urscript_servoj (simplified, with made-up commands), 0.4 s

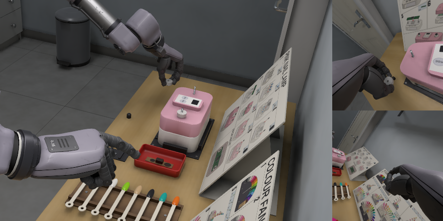R joints -34 23 127 66 -38 -53, 329 -200 292, 35 33 -88, 64 60 48, 0, tips 32 78 95, 26 110 122, 5 41 64, -11 37 59, -27 36 54. L joints -29 22 81 -25 -38 88, 235 501 102, 1 0 -100, -57 -82 0, 18, tips 15 -30 124, 22 -63 125, 5 -64 125, -12 -42 56, -28 -39 51. Torso joints 700. Base. Camera 539 -686 759, -21 82 -53, 95 30 10
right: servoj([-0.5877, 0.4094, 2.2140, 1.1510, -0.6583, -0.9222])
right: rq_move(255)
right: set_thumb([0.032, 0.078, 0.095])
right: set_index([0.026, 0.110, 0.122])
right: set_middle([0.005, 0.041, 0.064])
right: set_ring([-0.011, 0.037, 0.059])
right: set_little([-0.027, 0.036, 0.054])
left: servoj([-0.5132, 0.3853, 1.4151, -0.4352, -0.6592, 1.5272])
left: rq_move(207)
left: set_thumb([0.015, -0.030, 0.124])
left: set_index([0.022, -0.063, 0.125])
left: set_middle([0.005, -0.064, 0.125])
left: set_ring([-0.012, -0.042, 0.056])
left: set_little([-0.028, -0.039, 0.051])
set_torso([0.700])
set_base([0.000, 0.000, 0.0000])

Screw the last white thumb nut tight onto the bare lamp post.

right: servoj([-0.5879, 0.4080, 2.2146, 1.1485, -0.6589, -0.9215])
right: set_thumb([0.032, 0.079, 0.095])
right: set_index([0.027, 0.110, 0.122])
right: set_ring([-0.011, 0.037, 0.058])
left: servoj([-0.3136, 0.2899, 1.6188, -0.3817, -1.3038, 1.6703])
left: rq_move(246)
left: set_thumb([0.018, -0.055, 0.114])
left: set_index([0.021, -0.049, 0.120])
left: set_middle([0.005, -0.051, 0.119])
left: set_little([-0.027, -0.040, 0.051])
